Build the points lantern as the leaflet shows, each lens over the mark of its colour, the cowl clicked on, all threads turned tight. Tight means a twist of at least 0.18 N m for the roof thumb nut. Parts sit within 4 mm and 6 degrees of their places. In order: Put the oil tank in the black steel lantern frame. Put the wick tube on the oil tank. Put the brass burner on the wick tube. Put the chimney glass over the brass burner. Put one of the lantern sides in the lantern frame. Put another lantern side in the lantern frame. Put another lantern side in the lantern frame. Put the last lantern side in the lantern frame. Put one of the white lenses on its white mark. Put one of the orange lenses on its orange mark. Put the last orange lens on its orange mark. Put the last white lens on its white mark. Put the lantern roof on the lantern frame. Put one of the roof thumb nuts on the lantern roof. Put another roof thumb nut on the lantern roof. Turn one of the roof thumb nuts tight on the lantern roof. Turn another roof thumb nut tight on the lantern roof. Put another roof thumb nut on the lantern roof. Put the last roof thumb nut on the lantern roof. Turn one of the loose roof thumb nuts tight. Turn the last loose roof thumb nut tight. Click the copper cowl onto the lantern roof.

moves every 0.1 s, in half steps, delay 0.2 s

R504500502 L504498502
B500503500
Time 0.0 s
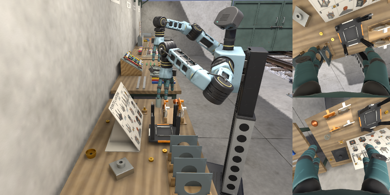C523 R520564570500600500465500406112t519434631i519566631m481566631r481434631e584527609 L524591480500600500535500594112t519566631i519434631m481434631r481566631e572570431

B501509501
B502519503
B504529505
B505538506
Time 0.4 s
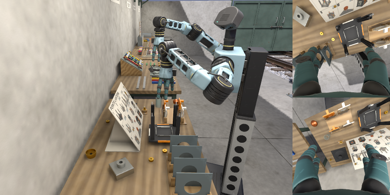C523 R519564568500600500465500406112t519434631i519566631m481566631r481434631e583527608 L523591478500600500535500594112t519566631i519434631m481434631r481566631e571570430

B505546507
B506551508
B506555509
L503498500 B506557509
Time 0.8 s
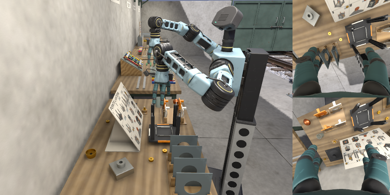C523 R511565551500600500467500406112t519434631i519566631m481566631r481434631e575527593 L516591461500600500534500594112t519566631i519434631m481434631r481566631e567570415

B506558509
B507556509
B506553508
B505549507
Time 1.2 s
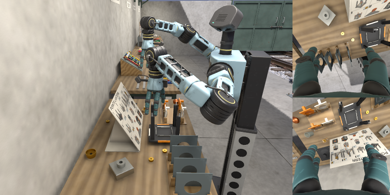C523 R500565526500600500469500405112t519434631i519566631m481566631r481434631e563527571 L508591436500600500531500595112t519566631i519434631m481434631r481566631e559570393

R506498506 B505543506
B504534506
B503525505
B502516503
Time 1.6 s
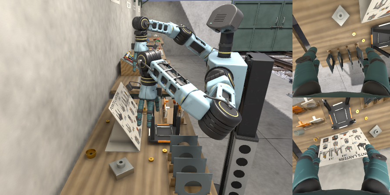C523 R491564505500600500471500404112t519434631i519566631m481566631r481434631e553527551 L501592416500600500529500596112t519566631i519434631m481434631r481566631e553570373

hold
hold
hold
hold
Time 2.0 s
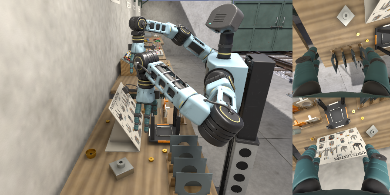C523 R489564499500600500472500404112t519434631i519566631m481566631r481434631e550527544 L499592410500600500528500596112t519566631i519434631m481434631r481566631e551570365

hold
hold
hold
hold
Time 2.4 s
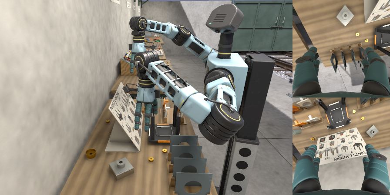C523 R489564500500600500472500404112t519434631i519566631m481566631r481434631e550527544 L499591411500600500528500596112t519566631i519434631m481434631r481566631e551570365

hold
hold
hold
hold
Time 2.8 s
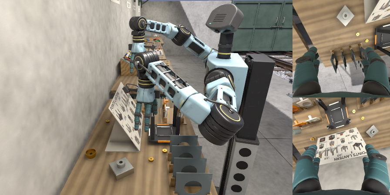C523 R489564500500600500472500404112t519434631i519566631m481566631r481434631e550527544 L499591411500600500528500596112t519566631i519434631m481434631r481566631e551570365

hold
L503500503500502500500
L503504506500510500500
L500512508500518500500e497508503
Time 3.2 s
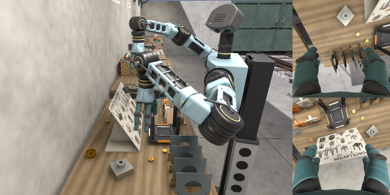C523 R489565500500600500472500404112t519434631i519566631m481566631r481434631e550527544 L499591410500600500528500596112t519566631i519434631m481434631r481566631e551570365

L498520513501530499500e494512503
L495528518503540500500e487520507
L495534527503548500500e489518505
L495536532503556500500e481522510
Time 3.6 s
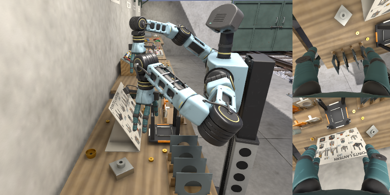C523 R489564500500600500472500404112t519434631i519566631m481566631r481434631e550527544 L499594412500600500539500592112t519566631i519434631m481434631r481566631e551571366

L494536539503562500500e477520511
L493536542503566500500e476522512
L493534545501566501500e470518515
L495530544500564503500e473514515
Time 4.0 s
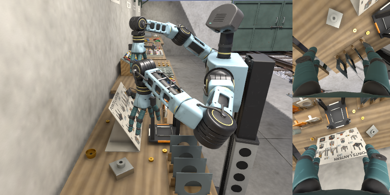C523 R489564500500600500472500404112t519434631i519566631m481566631r481434631e550527544 L497600417501600501566498575112t519566631i519434631m481434631r481566631e548574367

L495524541500558503500e474512514
L498518535499548501500e477506511
L499514528499538501500e480506511
L501508518499524501500e487504507
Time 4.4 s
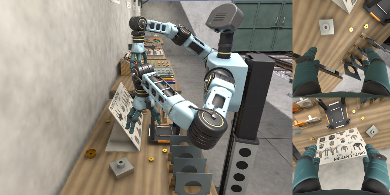C523 R489564500500600500472500404112t519434631i519566631m481566631r481434631e550527544 L496605424501600501589499547112t519566631i519434631m481434631r481566631e544576369

hold
hold
hold
hold
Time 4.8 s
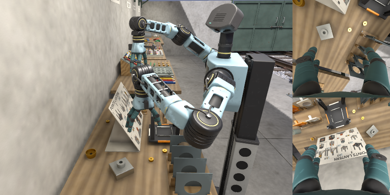C523 R489564500500600500472500404112t519434631i519566631m481566631r481434631e550527544 L496607426500600500594500534112t519566631i519434631m481434631r481566631e541577371

hold
hold
L506498503
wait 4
L489510500500498500500t500496501i500506502m500506502r500494502e494504503
